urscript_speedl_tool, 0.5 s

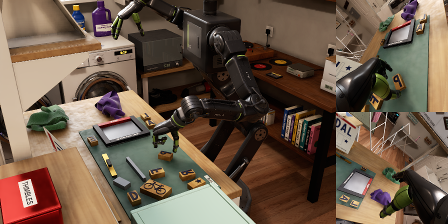R -172 390 1533, 0 100 0, -94 0 -34, 96, tips 15 -12 123, 21 106 124, 4 106 125, -13 107 122, -28 104 102. L -25 730 1178, -3 100 1, 92 3 -39, 42, tips 15 -8 124, 15 -85 125, 6 -44 75, -10 -40 66, -21 -39 60. Base. Camera 788, -1 44 90, 100 2 0

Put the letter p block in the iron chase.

speedl(in_tool([0.000, 0.000, 0.000, 0.00, 0.00, 0.00]), a=5) # right
rq_move(0) # right
set_thumb([0.000, 0.000, 0.000]) # right
set_index([0.000, 0.000, 0.000]) # right
set_middle([0.000, 0.000, 0.000]) # right
set_ring([0.000, 0.000, 0.000]) # right
set_little([0.000, 0.000, 0.000]) # right
speedl(in_tool([0.001, 0.004, 0.045, -0.02, 0.01, 0.00]), a=5) # left
rq_move(165) # left
set_thumb([0.000, -0.010, 0.001]) # left
set_index([-0.001, 0.009, 0.001]) # left
set_middle([0.000, 0.000, 0.000]) # left
set_ring([0.000, 0.000, 0.000]) # left
set_little([0.000, 0.000, 0.000]) # left
set_base([0.000, 0.000, 0.000])
